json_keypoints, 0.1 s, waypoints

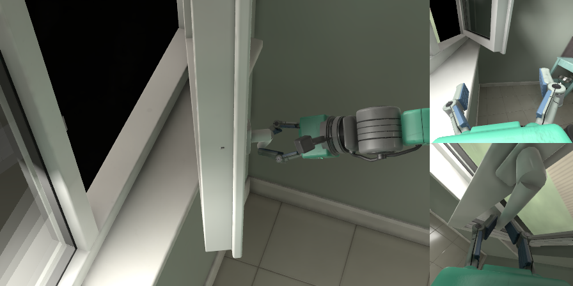R 618 -219 1340, 76 43 -49, 64 -58 50, 18. L 551 187 1075, 21 -97 -10, -91 -23 34, 116. Camera 156 350 2355, 42 -40 -81, -71 -71 -1
{"right": {"points": [526.2, -270.0, 1398.5, 605.5, -208.0, 1330.5, 629.9, -229.8, 1349.6]}, "left": {"points": [525.2, 303.2, 1086.6, 488.8, 170.6, 1097.8, 612.7, 202.5, 1051.6]}}

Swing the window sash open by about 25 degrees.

{"right": {"points": [508.7, -255.3, 1402.6, 574.3, -181.8, 1333.4, 589.4, -194.3, 1337.3]}, "left": {"points": [525.2, 302.9, 1085.9, 488.8, 170.4, 1097.5, 612.9, 202.1, 1051.7]}}
